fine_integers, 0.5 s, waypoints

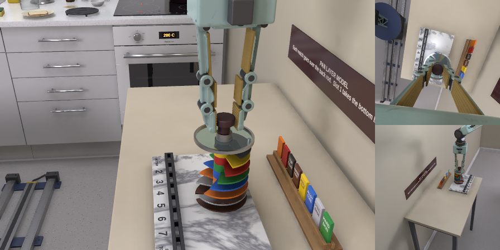R 865 -188 1076, 0 0 -100, 99 16 0, 35. Base. Camera 779 -788 1377, 3 88 -47, 100 -4 0
86511,-18792,107612,20343,23910,2,3511,0,0,0

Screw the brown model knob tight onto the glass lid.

86517,-18857,107603,28079,14043,-12,2555,7,-9,0
